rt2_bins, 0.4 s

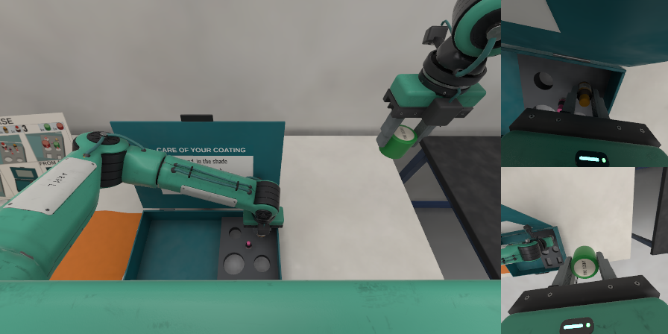R 421 -275 464, 0 0 -100, 0 -100 0, 47. L 399 -37 64, 0 0 -100, 0 -100 0, 27. Base. Head 0 54. Camera 128 -2 790, 58 0 -82, 0 -100 0

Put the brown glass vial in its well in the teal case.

0 128 128 128 128 128 128 165 128 128 120 128 128 128 212 128 128 128 128 128
